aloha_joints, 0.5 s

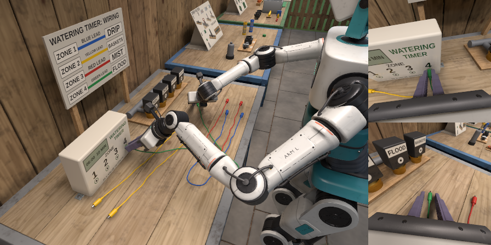R joints 74 -5 -99 53 -140 98 118, 613 -110 18, 42 -61 -68, -82 -57 0, 34. L joints 42 41 -40 87 -154 59 39, 687 336 52, 75 8 -66, 10 -99 -1, 13. Torso joints 355. Base. Camera 174 879 691, 37 -71 -59, -89 -46 -1
[0.725, 0.722, -0.704, 1.515, -2.687, 1.025, 0.676, 0.10, 1.297, -0.085, -1.721, 0.928, -2.452, 1.705, 2.067, 0.27, 0.355, 0.000, 0.000, 0.000]

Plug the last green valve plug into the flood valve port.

[0.722, 0.723, -0.703, 1.520, -2.690, 1.019, 0.678, 0.20, 1.299, -0.081, -1.721, 0.938, -2.452, 1.707, 2.067, 0.00, 0.355, 0.000, 0.000, 0.000]
